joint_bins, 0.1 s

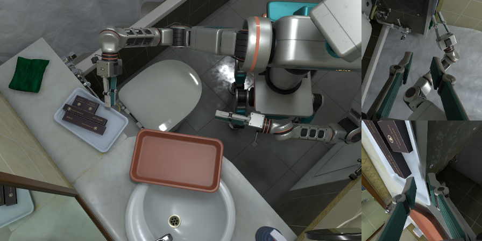R joints -12 43 89 90 -126 107 28, 326 -833 31, 79 -2 -61, -57 33 -75, 22. L joints 64 -7 -75 96 -118 34 52, 352 -364 15, -20 -97 -10, 1 -11 99, 34. Torso joints 122. Camera 762 -509 1230, -30 -2 -95, -6 100 0

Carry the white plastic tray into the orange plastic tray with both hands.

129 129 126 126 128 126 128 39 128 128 128 128 128 128 128 60 128
